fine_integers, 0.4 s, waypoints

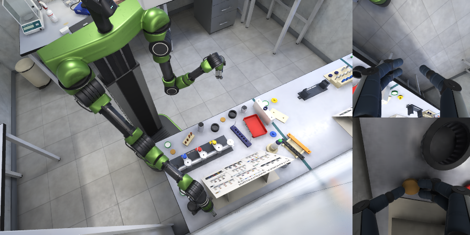R 775 -118 6, 5 7 -100, -100 4 -5, 23, tips 0 -20 129, 12 20 131, -12 20 131. L 252 553 153, 9 18 -98, -51 86 11, 34, tips 0 26 145, 12 -25 146, -12 -25 146. Base. Camera 808 -211 1218, -42 25 -87, 66 75 -10
77517,-11793,629,-21191,22017,292,2325,0,-2022,12915,1151,2009,13079,-1152,2018,13101,25213,55283,15258,-7770,28969,2266,3414,0,2600,14541,1151,-2500,14635,-1152,-2549,14614,0,0,0

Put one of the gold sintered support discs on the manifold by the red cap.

76893,-12488,3001,-20603,22595,274,825,0,-924,12327,1151,1107,12681,-1152,1117,12703,25216,55296,15260,-7769,28968,2264,3407,0,2581,14524,1151,-2571,14608,-1151,-2536,14605,0,-4,-2
